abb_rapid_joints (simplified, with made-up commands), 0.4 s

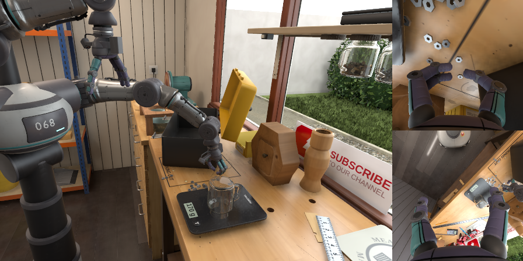R joints 143 -11 56 41 155 106 135, 325 23 357, 0 0 -100, 0 100 0, 83, tips 0 -50 96, 8 49 97, -8 49 97. L joints 101 17 -2 45 -9 -46 -33, 465 335 21, 15 13 -98, -93 36 -9, 13, tips 0 13 84, 8 -12 85, -8 -12 84. Torso joints 390. Camera 722 -346 462, -42 83 -37, 89 46 3
T_ROB_R: MoveAbsJ [142.7,-11.4,55.5,41.3,154.8,105.9,135.1], v10, fine, tool0;
T_ROB_R: g_MoveTo 83.2;
T_ROB_R: Set_thumb [0.0,-49.8,96.1];
T_ROB_R: Set_index [7.6,49.0,96.9];
T_ROB_R: Set_middle [-7.6,49.0,96.9];
T_ROB_L: MoveAbsJ [101.4,17.3,-1.5,44.9,-9.2,-45.6,-32.6], v10, fine, tool0;
T_ROB_L: g_MoveTo 13.4;
T_ROB_L: Set_thumb [0.0,12.9,84.0];
T_ROB_L: Set_index [7.6,-12.0,85.1];
T_ROB_L: Set_middle [-7.6,-11.5,84.3];
Set_torso [390.1];

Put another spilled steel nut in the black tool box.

T_ROB_L: MoveAbsJ [99.7,17.4,-1.2,43.6,-9.0,-45.2,-32.7], v30, fine, tool0;
T_ROB_L: g_MoveTo 13.2;
T_ROB_L: Set_thumb [0.0,12.7,83.7];
T_ROB_L: Set_index [7.6,-12.1,85.0];
T_ROB_L: Set_middle [-7.6,-11.6,83.8];
